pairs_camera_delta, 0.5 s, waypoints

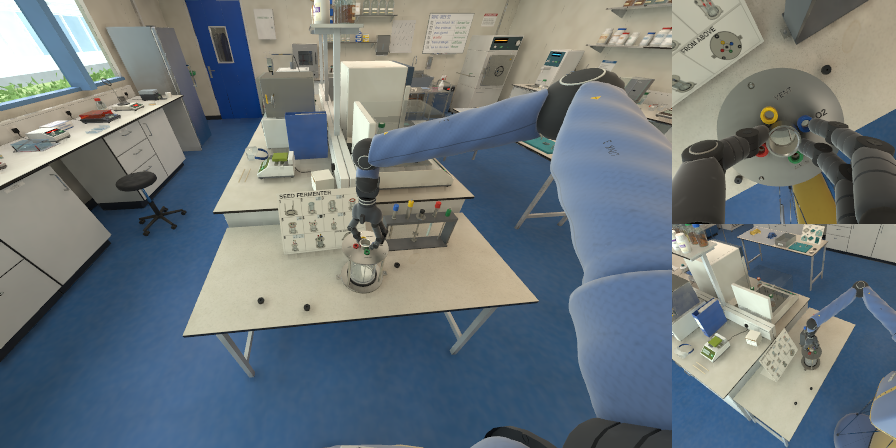R 119 66 886, 7 77 63, 88 25 -40, 43, tips 0 -30 176, 15 41 178, -15 29 179. Base. Camera 1637, 0 -76 -65

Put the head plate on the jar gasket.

position x=+0 y=+7 z=+6 rotation rx=-0.1 ry=-0.1 rz=+0.1 grip=-15 thumb thumb_x=+0 thumb_y=+24 thumb_z=-9 index index_x=+0 index_y=-15 index_z=-3 middle middle_x=+0 middle_y=-26 middle_z=-10
